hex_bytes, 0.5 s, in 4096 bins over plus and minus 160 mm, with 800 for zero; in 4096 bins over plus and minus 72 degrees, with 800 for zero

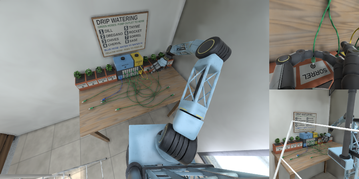R 272 751 835, -36 93 -3, -87 -35 -35, 0, tips 0 -15 158, 30 94 177, 0 8 160, -30 93 176. Base. Head -2 54. Camera 1605, 0 81 59, 100 0 0

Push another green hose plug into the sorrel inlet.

77080E7F98007F57F9FFF800800800800800800800800800800800800800800800800800
